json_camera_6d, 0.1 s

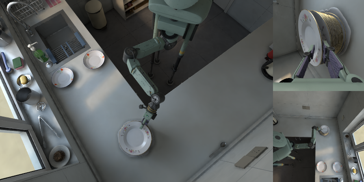R 43 243 1074, -38 80 47, 42 -30 86, 23. Base. Camera 2053, -5 -32 -95
{"arm": {"position": [0.043, 0.243, 1.074], "rotation": [-0.825, -0.520, 0.220, 0.420, -0.304, 0.855], "gripper": 0.023}, "base": [0.000, 0.000, 0.000]}

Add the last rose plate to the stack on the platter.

{"arm": {"position": [0.048, 0.235, 1.076], "rotation": [-0.825, -0.520, 0.220, 0.434, -0.335, 0.836], "gripper": 0.023}, "base": [0.000, 0.000, 0.000]}
